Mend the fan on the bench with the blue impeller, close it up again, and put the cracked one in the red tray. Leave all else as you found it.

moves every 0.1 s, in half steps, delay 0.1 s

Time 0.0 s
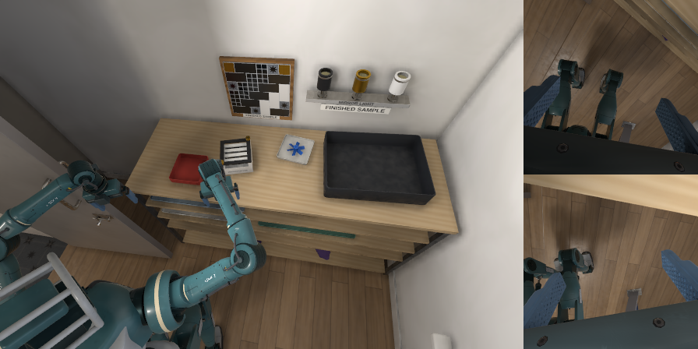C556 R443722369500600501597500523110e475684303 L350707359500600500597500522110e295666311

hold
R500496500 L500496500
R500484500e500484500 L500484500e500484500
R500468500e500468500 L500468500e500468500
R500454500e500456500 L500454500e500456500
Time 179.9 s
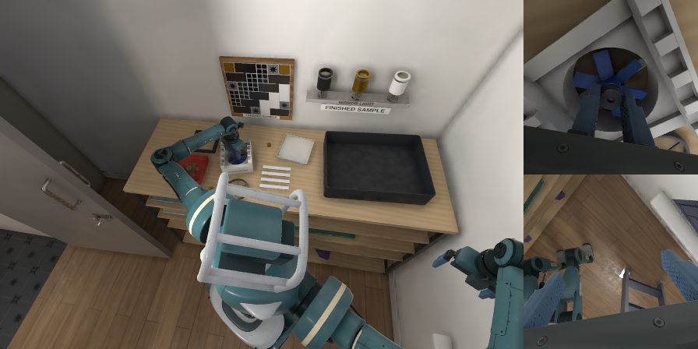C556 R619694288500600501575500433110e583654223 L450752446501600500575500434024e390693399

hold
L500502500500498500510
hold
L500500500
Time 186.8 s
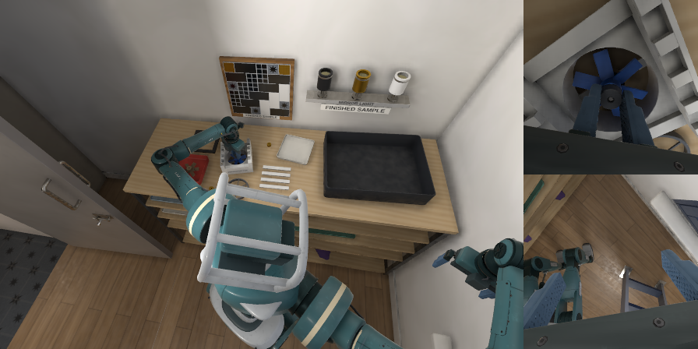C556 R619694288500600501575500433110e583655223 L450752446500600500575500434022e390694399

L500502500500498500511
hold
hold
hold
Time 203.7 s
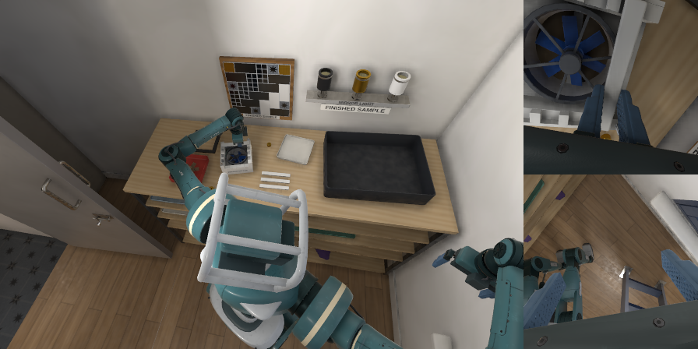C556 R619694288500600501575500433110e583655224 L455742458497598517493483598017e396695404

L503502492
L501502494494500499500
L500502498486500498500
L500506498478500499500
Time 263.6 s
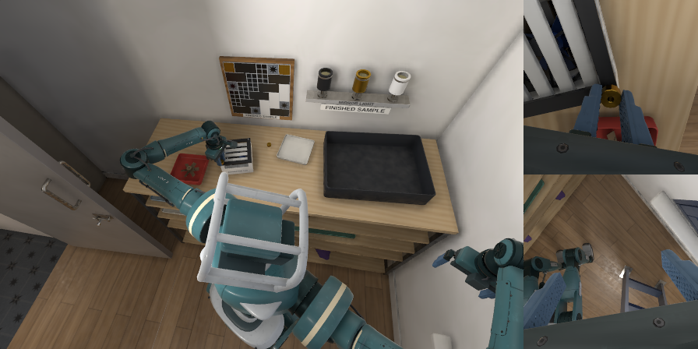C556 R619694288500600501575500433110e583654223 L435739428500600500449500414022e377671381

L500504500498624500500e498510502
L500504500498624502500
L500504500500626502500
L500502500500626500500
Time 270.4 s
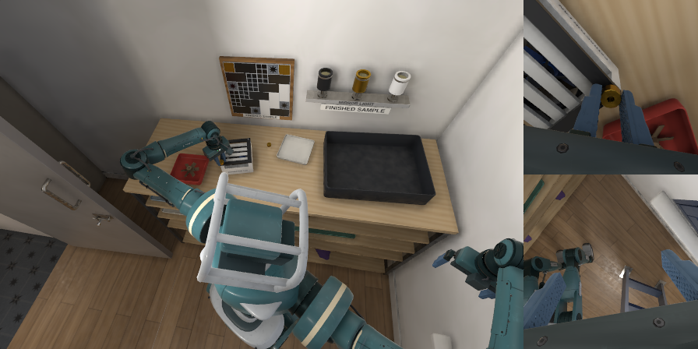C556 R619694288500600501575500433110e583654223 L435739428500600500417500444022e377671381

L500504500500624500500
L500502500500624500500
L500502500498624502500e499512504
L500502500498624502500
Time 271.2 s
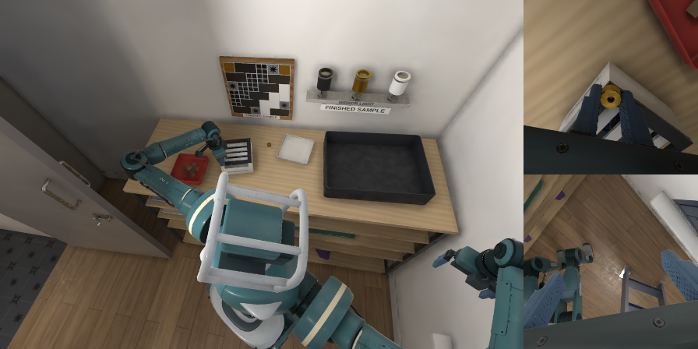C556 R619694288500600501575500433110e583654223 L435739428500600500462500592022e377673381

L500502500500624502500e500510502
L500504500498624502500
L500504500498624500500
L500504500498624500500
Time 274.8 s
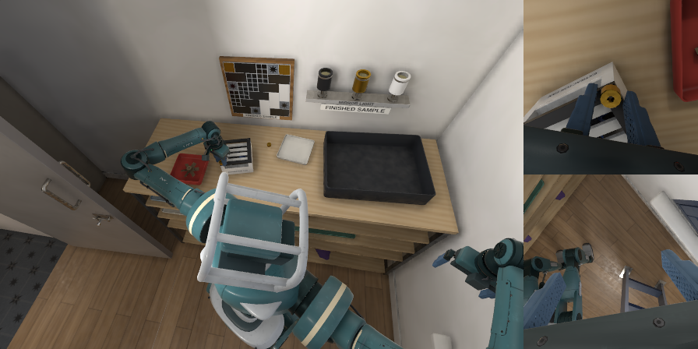C556 R619694288500600501575500433110e583654223 L435739428500600500413500550031e377673381

L500500500500376500500
L500500500502376500500
L500500500500376500500e500500500
L500500500500376500500
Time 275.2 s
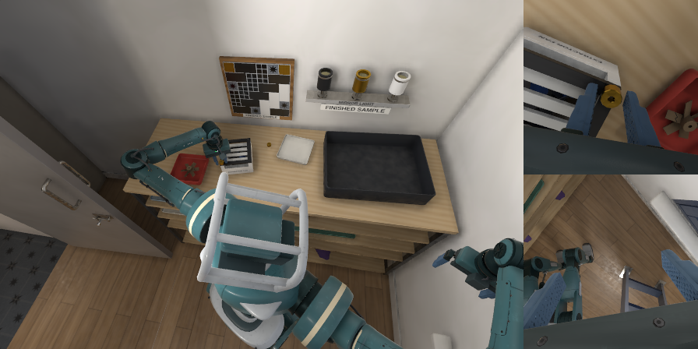C556 R619694288500600501575500433110e583654223 L435740428500600500407500464031e377671381

L500500500500376500500
L500500500502376500500
L500500500502374500500
L500500500500376500500e498500500
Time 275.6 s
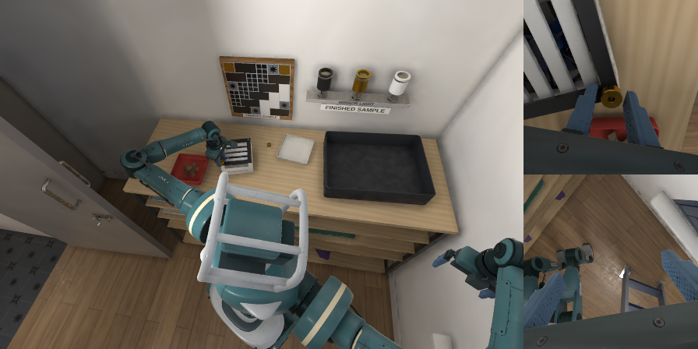C556 R619694288500600501575500433110e583654223 L435739428500600500468500405031e378671381

L500500500500384498469
L500500500500424498500
L500500500500470500500
hold
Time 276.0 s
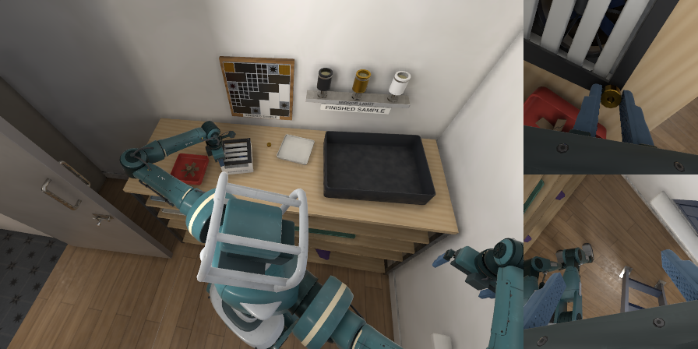C556 R619694288500600501575500433110e583654223 L435739428500600500534500406022e378670381

L500500502500508500500
L500500502500550500500
L500502502500596500500
L500502502500620500500
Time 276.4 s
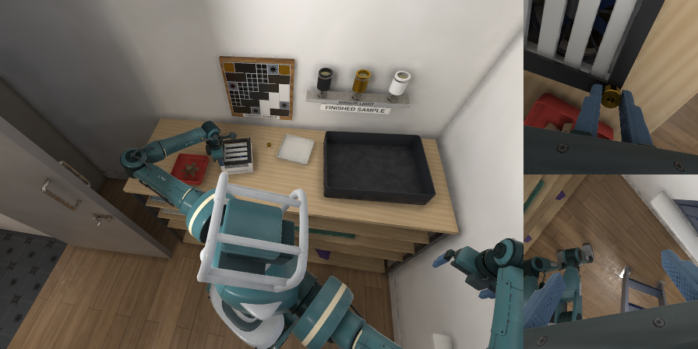C556 R619694288500600501575500433110e583654223 L435739428500600500513500401021e378670381

L502502500500624500500
L502502500500624500500e498514502
L500502500500624500500
L500502500500626500500
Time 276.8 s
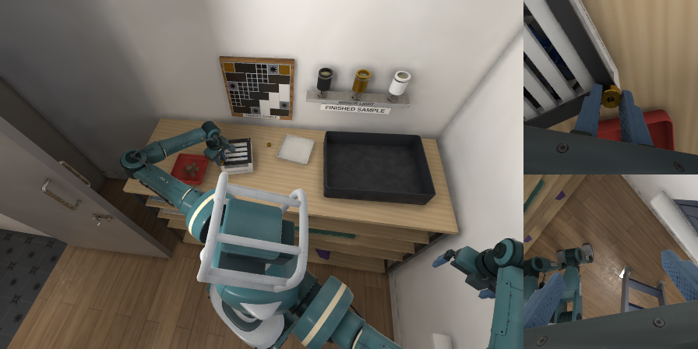C556 R619694288500600501575500433110e583654223 L435740428500600500432500427021e377671381

L500502500500626502500
L500502500500624502500
L500502500500624500500
L500502500498624500500
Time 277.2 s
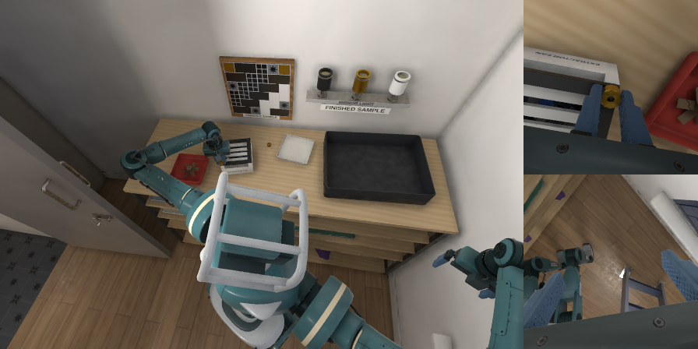C556 R619694288500600501575500433110e583654223 L435740428500600500400500507021e377672381

L500502500498624502500
L500502500500624500500e500512502
L500502500500624500500
L500502500500626500500
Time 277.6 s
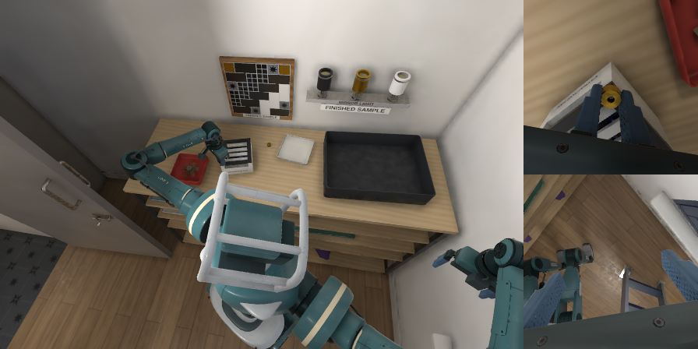C556 R619694288500600501575500433110e583654223 L435740428500600500443500582021e377673381

L500502500500624500500
L500502500498624502500
L500502500498624502500
L500502502500626502500
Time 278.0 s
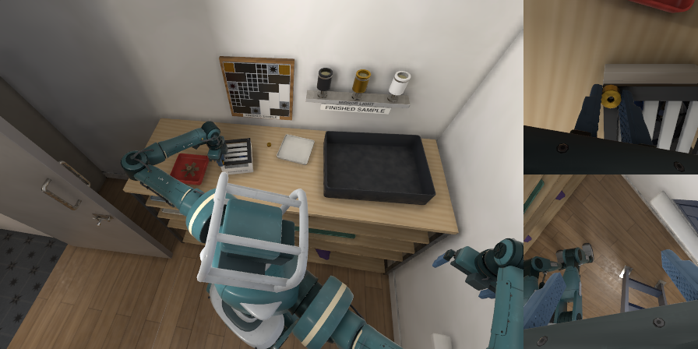C556 R619694288500600501575500433110e583654223 L435740428500600500527500596021e377673381

L500502502500624500500e498508500
L500502502498624500500
L500502502498624502500
L500502502500624502500
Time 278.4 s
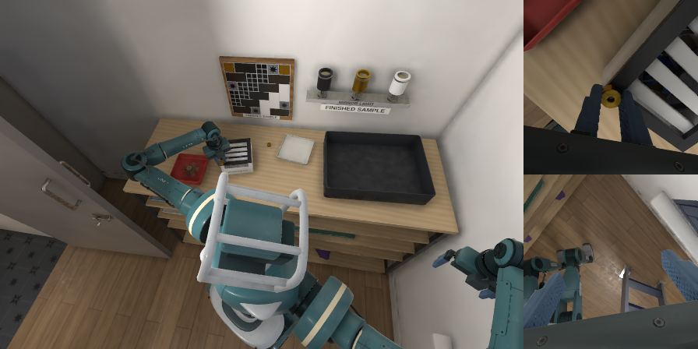C556 R619694288500600501575500433110e583654223 L435740428500600500592500540021e376675381

L500502502500624500500
L500502502500626500500
L500502502500618500500
L500502502500576500500e498508500
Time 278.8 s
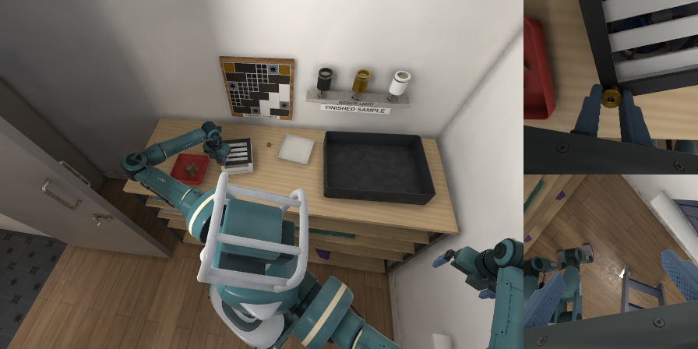C556 R619694288500600501575500433110e583654223 L435740428500600500589500454021e377674381

hold
hold
hold
L502502502500500500511
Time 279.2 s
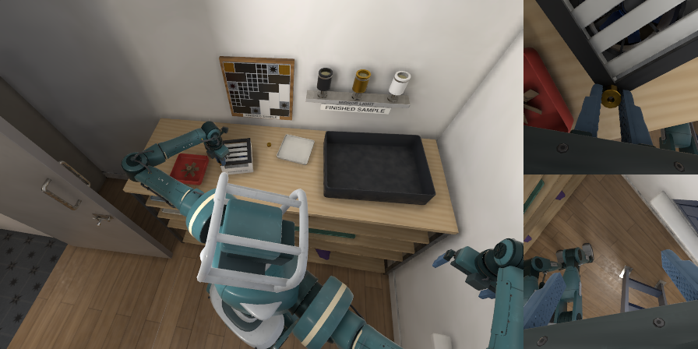C556 R619694288500600501575500433110e583654223 L435740428500600500576500435021e376675381

hold
L500502500
hold
L500498498500476500500
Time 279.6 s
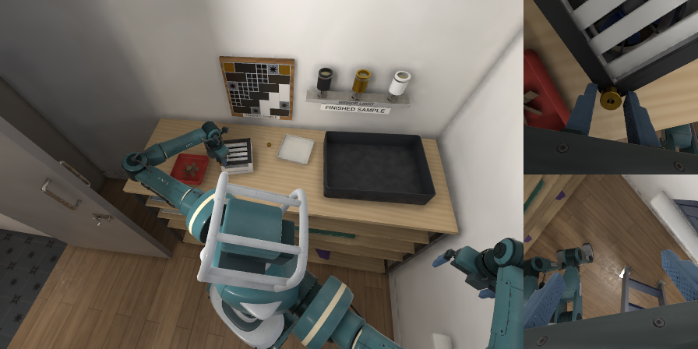C556 R619694288500600501575500433110e583654223 L435740428500600500576500435032e376676381

L500498500500434500500
L500498500500402500500
L500498500500392500500
L502498500500390500500
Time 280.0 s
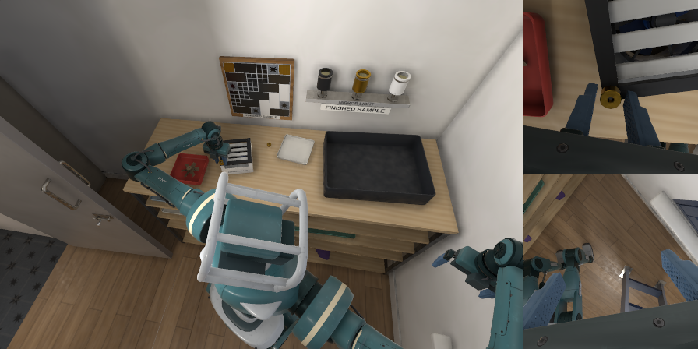C556 R619694288500600501575500433110e583654223 L435740428500600500598500479032e377675381

L500500502500390500500
L500502500502390500500e500502500
L500500500502390500500
L500500500500390498500
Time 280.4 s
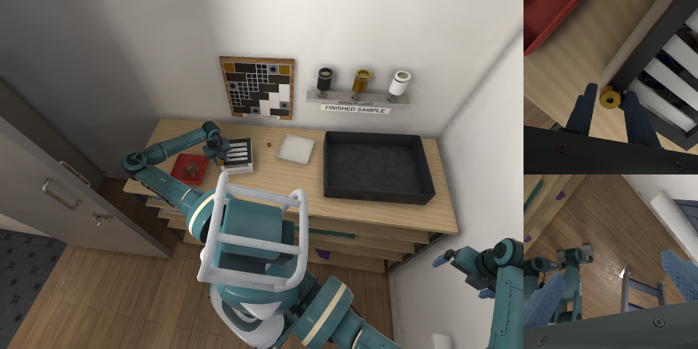C556 R619694288500600501575500433110e583654223 L435740428499600500584500554032e377674381

L500500500500390498500
L500500500502390500500
L500500500500390500500
L500500500500390500500e498502500
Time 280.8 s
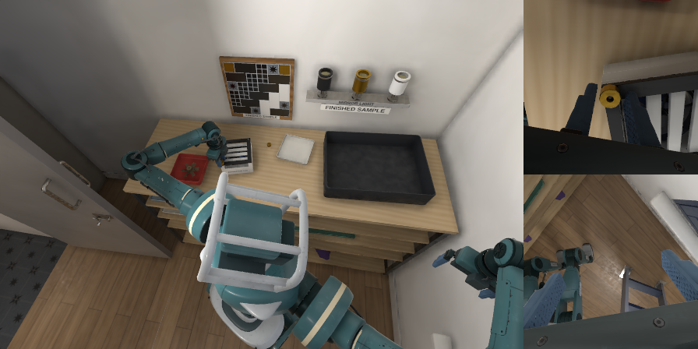C556 R619694288500600501575500433110e583654223 L435740428500600500521500598032e377674381

L500500500500390500500
L500500500502390500500
L500500500502390500500
L500500500500414500488
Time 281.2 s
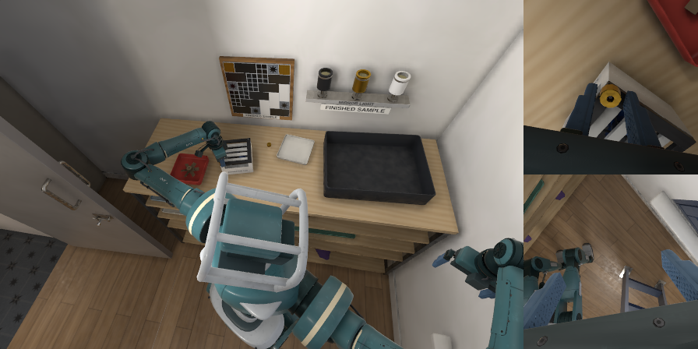C556 R619694288500600501575500433110e583654223 L435740428500600500446500584032e377673381

L500500500500456500500
hold
hold
L500500500500526500500
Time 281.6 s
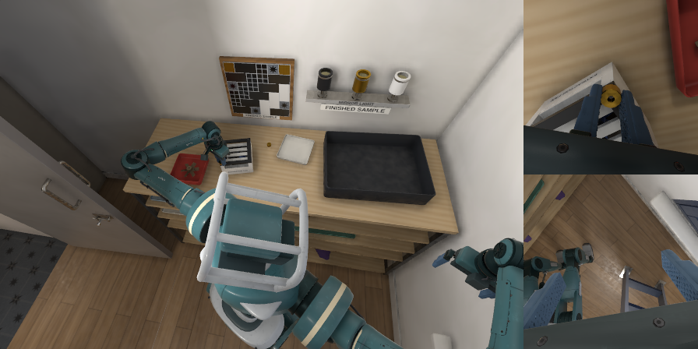C556 R619694288500600501575500433110e583654223 L435740428500600500424500565021e377673381

L500502500500570500500
L500502500500604500500
L500502500498616500500e496512499
L500502500498618500500
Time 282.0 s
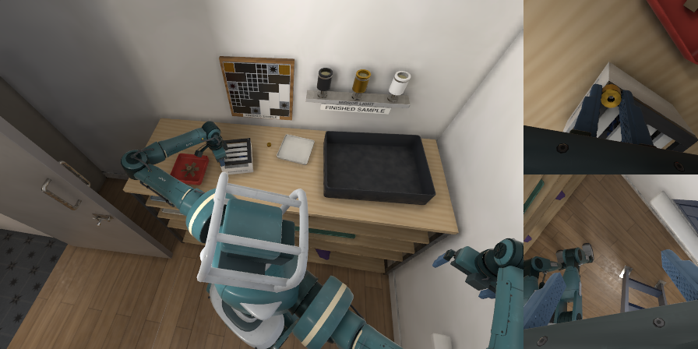C556 R619694288500600501575500433110e583654223 L435740428500600500467500594021e377673381

L500502502500620500500
L500502502500620500500
L500502502500618500500
L500502502500618500500
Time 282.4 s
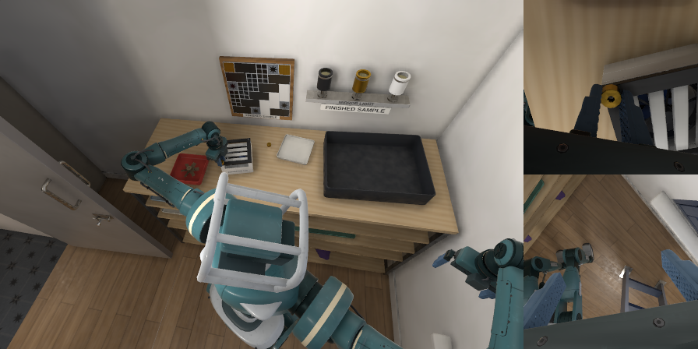C556 R619694288500600501575500433110e583654223 L435740428500600500549500587021e377674381

L500502502500620500500
L500502502500604500500
L500502502500578500500
L500502502500556500500
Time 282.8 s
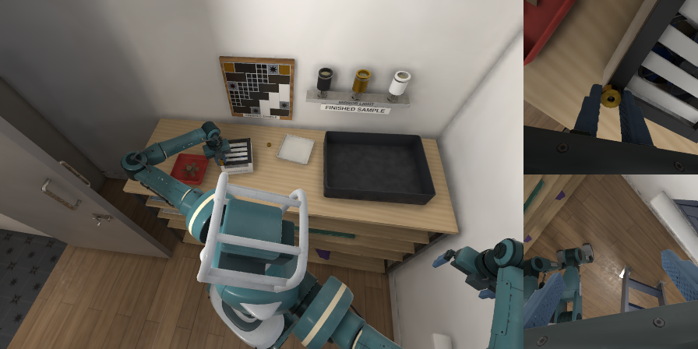C556 R619694288500600501575500433110e583654223 L435740428500600500596500529022e377674381

L502502500500550502500e498510502
L502502500500538502500
L502502500500520500500
hold
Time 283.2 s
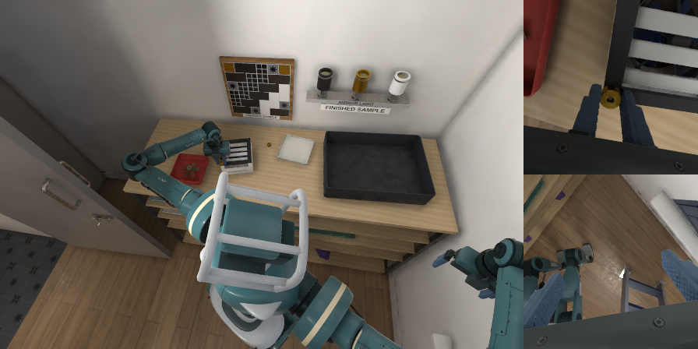C556 R619694288500600501575500433110e583654223 L435740428499600500600501498023e377675381

hold
L500500500500500500510
L502500500500500500508
hold
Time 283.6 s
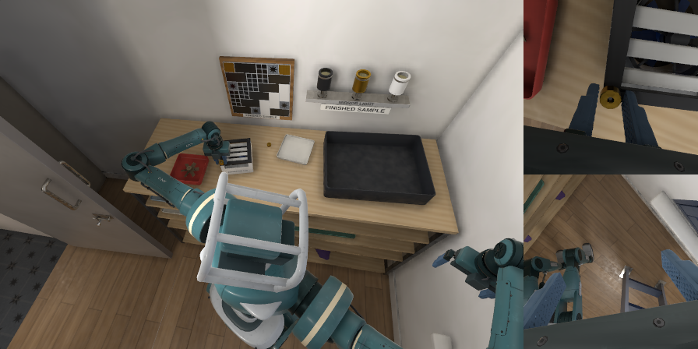C556 R619694288500600501574500433110e583654223 L435740428500600500600500497031e377675381

L500500500
L498496500
L498478500
L502460502500498500505
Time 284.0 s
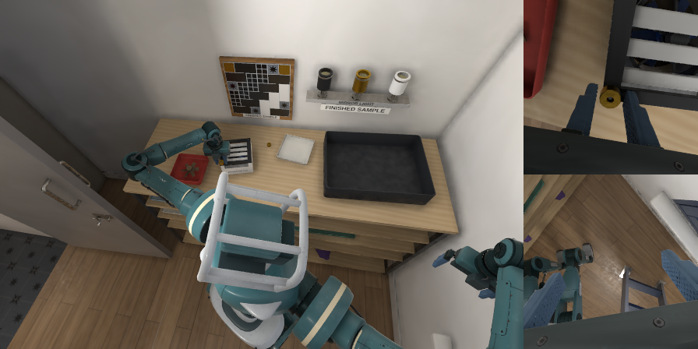C556 R619694288500600501575500433110e583654223 L435739428500600500600500497030e377675381

L513462510500486500500
L525476520500468500500
L549492538500438500500
L569500553500410500500
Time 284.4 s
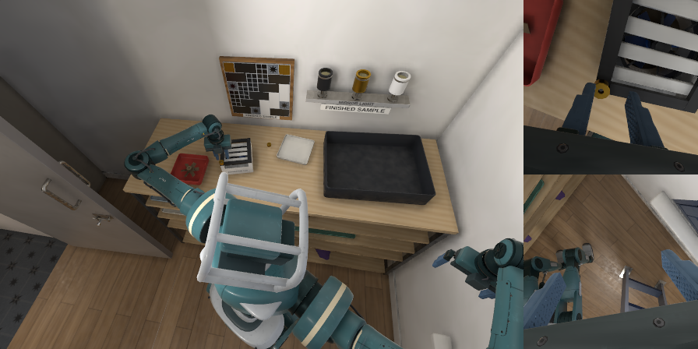C556 R619694288500600501575500433110e583654223 L438733431500600500599500513035e378677383

L581508561500394500500
L583514564500388500500
L585518566502388500500
L587518566502388500500e594560561
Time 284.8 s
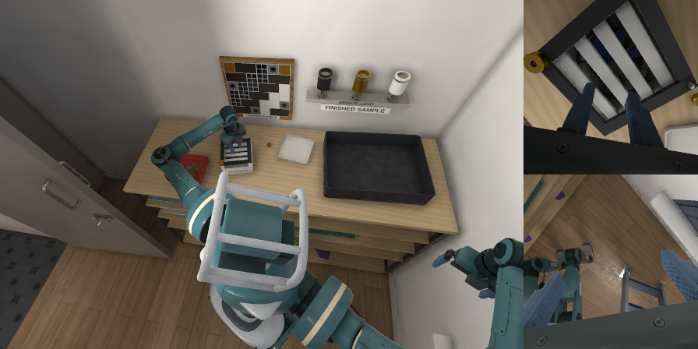C556 R619694288500600501575500433110e583654223 L455734443500600499564501577035e391692400

L587520566502388500500e599542554
L585520566504386501500e600536544
L585524566504386501500e604530537
L583530566502388500500
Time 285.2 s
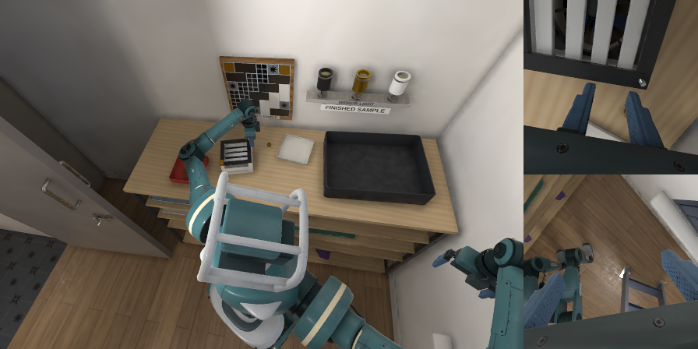C556 R619694288500600501575500433110e583654223 L473738457500600499488501599035e412702412

L583538568502390500500
L577548563504398501500
L554556545504426501500
L528556527504456499500
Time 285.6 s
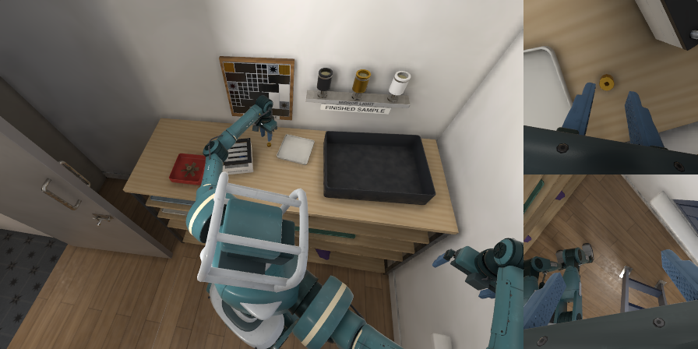C556 R619694288500600501575500433110e583654223 L489747469499600499424500565035e436706417

L508536513
L503514507502494500500
hold
hold
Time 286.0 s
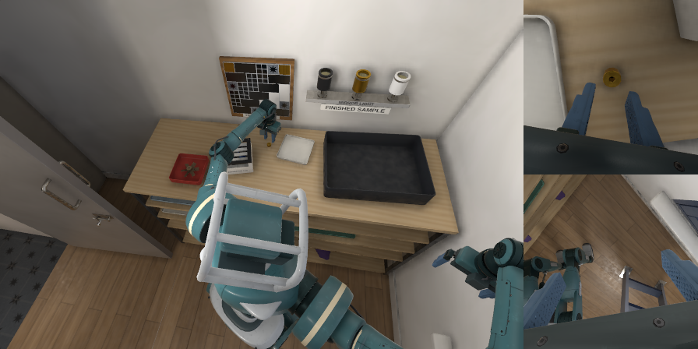C556 R619694288500600501575500433110e583654223 L492753472499600500416500554035e441708417

L500514500
L498528498
L495528491
L492516487
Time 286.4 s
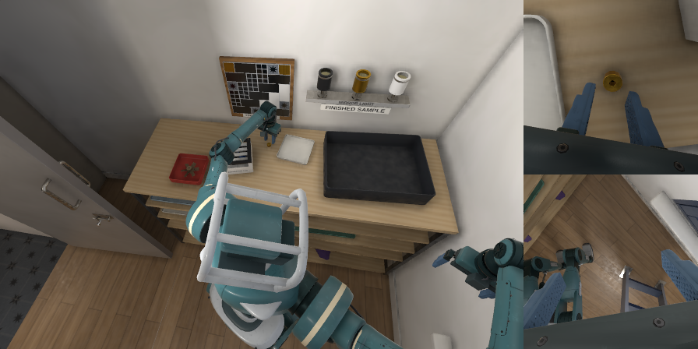C556 R619694288500600501575500433110e583654223 L492757471499600500416500555035e441709416

L491516491
L495522495500500498500
L500518498
L502508500500500500465
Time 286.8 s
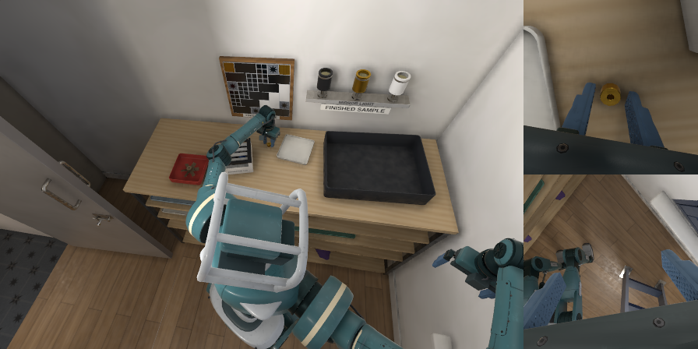C556 R619694288500600501575500433110e583654223 L490761470500600500416500555035e438711416

L500504500
hold
L500502500
hold
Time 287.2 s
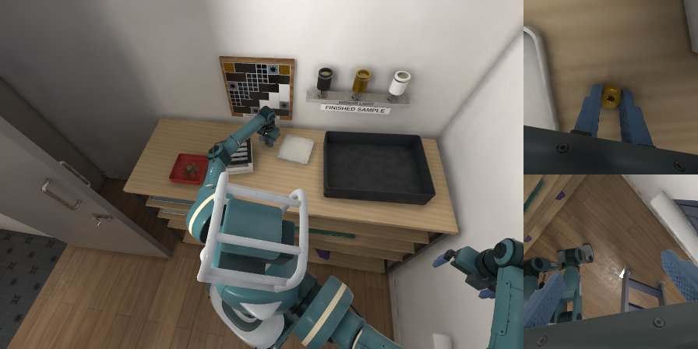C556 R619694288500600501575500433110e583654223 L490761470500600500416500555021e438712416

hold
L498478500500494500500
L494454499500482500500
L484434498500450500500
L473432494500416500500
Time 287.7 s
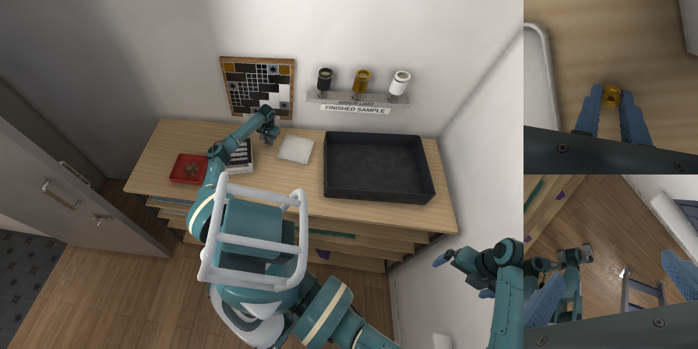C556 R619694288500600501575500433110e583654223 L490757469500600500413500550021e437710416

L467440491502398500500
L467450491500392500500
L467458491500392500500
L467462493500392500500e466478499
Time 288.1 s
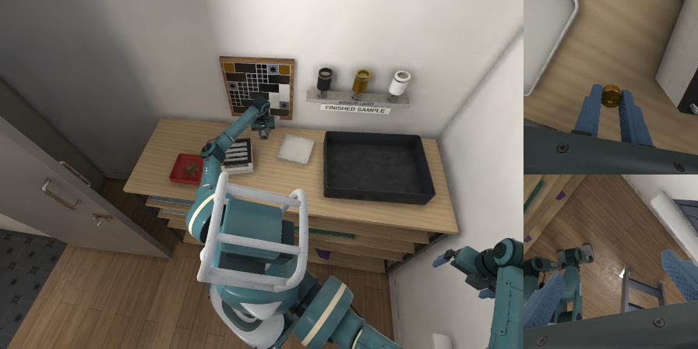C556 R619694288500600501575500433110e583654223 L484745468500600500401500486021e432708416

L467466491500392500500e464476498
L467464491500390498500e462472498
L467468491500390500500e464478494
L467472493500392500500e466476495
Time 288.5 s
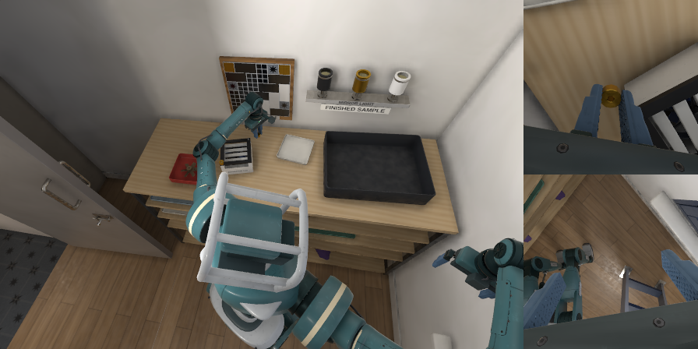C556 R619694288500600501575500433110e583654223 L477737466500600500439501421021e425703416

L467480491500392500500e467482493
L467488491500394500500
L471494493500410500500
L479498495500430500500
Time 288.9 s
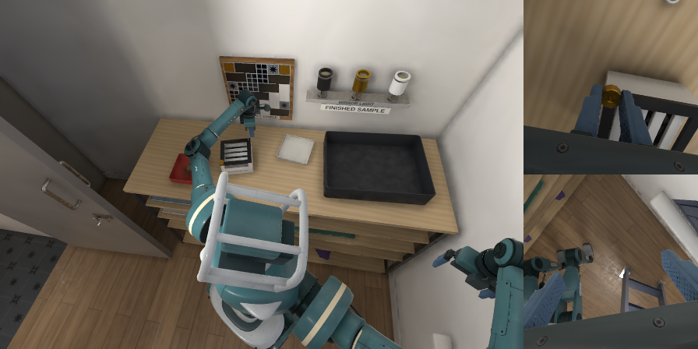C556 R619694288500600501575500433110e583654223 L470732464500600501512501401021e418700414

L488500496500460500500
L496500499500484500500
hold
hold
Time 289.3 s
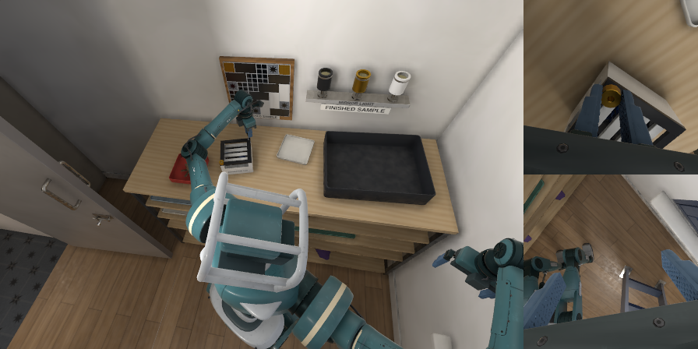C556 R619694288500600501575500433110e583654223 L467732464500600500544500410021e415700414

L494514497
L489528494
L489532494
L496524497
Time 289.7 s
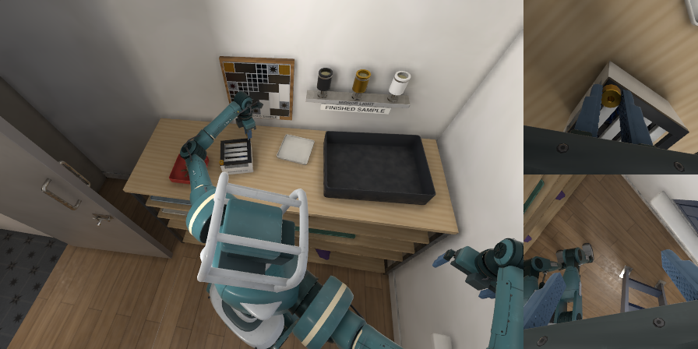C556 R619694288500600501575500433110e583654223 L466735463500600500544501410021e413701413

L500514500
hold
hold
hold
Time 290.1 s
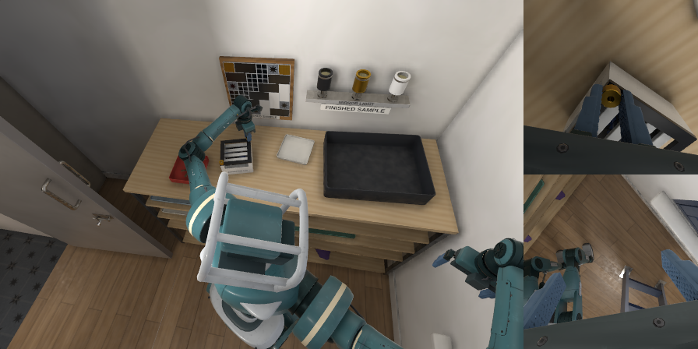C556 R619694288500600501575500433110e583654223 L465738463500600500544500410021e412701412

L500500500500550500500
L500502500498600500500
L500502500498622500500
L500502500500624500500
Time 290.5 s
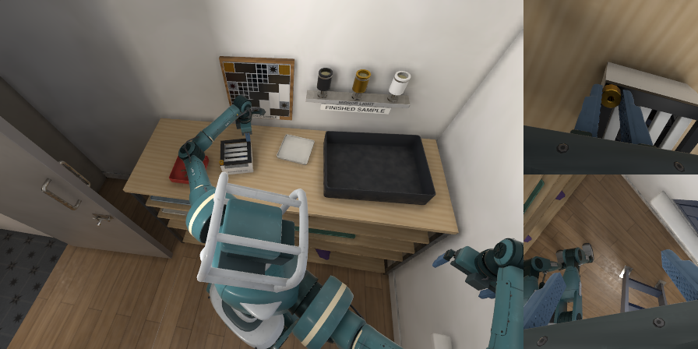C556 R619694288500600501575500433110e583654223 L465738463500600500500500400021e412701412

L500502500500624500500
L500502500498624502500
L500502500500624502500
L500502500500626500500
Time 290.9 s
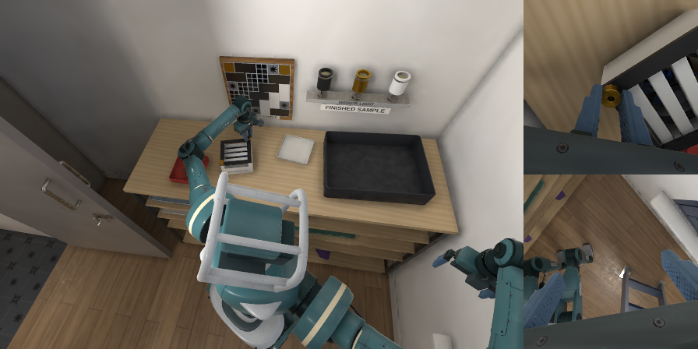C556 R619694288500600501575500433110e583654223 L465738463500600500423500436021e412700412

L500502500500626500500
L500502500500624502500
L500502500500624502500
L500502500498626502500
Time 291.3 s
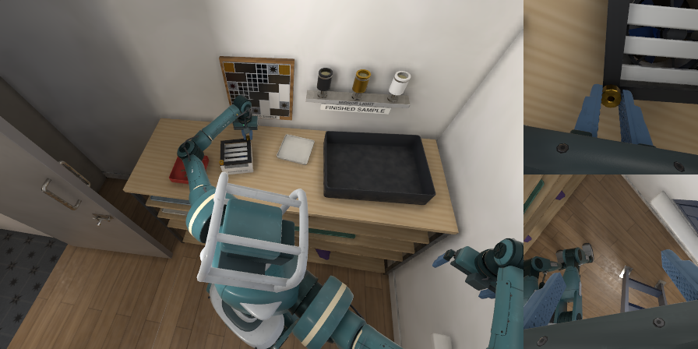C556 R619694288500600501575500433110e583654223 L465738463500600500402500520020e412700412

L500502500498626502500
L500502500500624502500
L500502500500624500500
L500502500500624500500
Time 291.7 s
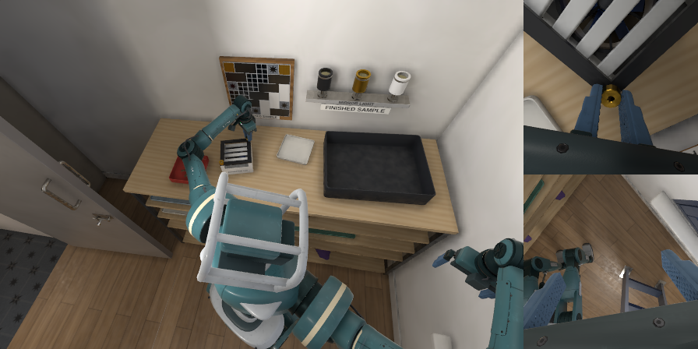C556 R619694288500600501575500433110e583654223 L465739463500600500454500589020e412699412

L500502500500626500500
L500502500498626500500
L500502500500624502500
L500502500500624502500
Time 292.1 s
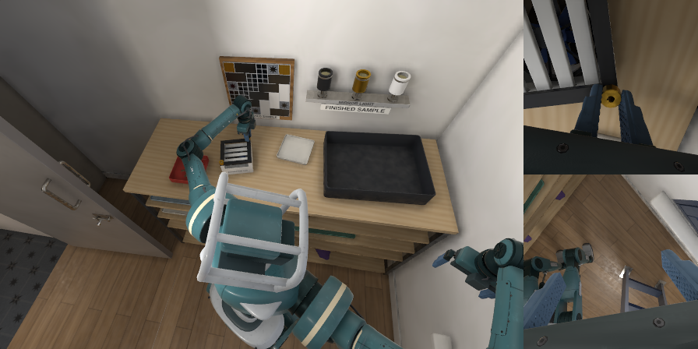C556 R619694288500600501575500433110e583654223 L465739463500600500540500592020e411698412

L500502500498626502500
L500502500498626500500
L498502500498624500500
L498502500500624502500
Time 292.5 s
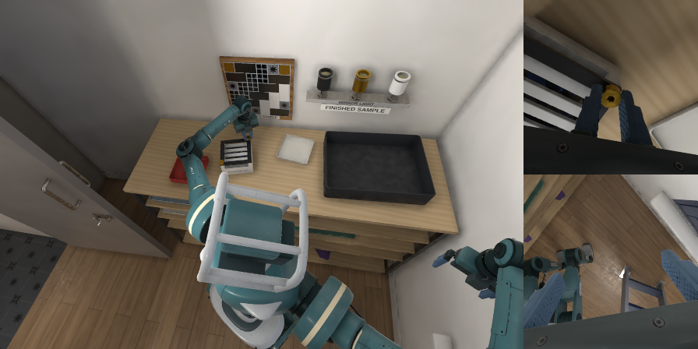C556 R619694288500600501575500433110e583654223 L465739463500600500596500527020e411698412

L498502500500624502500
L500502500498616502500
L500502500500576502500
hold
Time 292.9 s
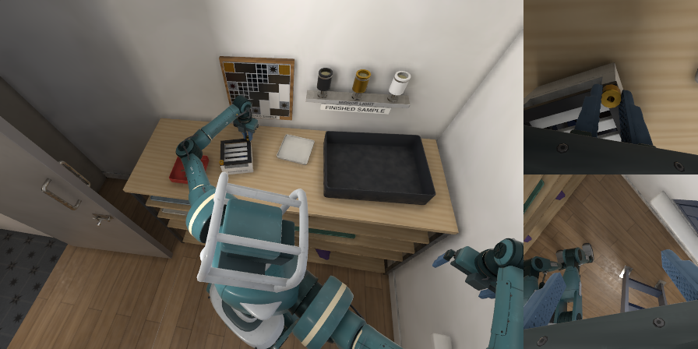C556 R619694288500600501575500433110e583654223 L465739463500600500585500447020e411698412

L498502500500506500500
hold
hold
L500502500500498500511
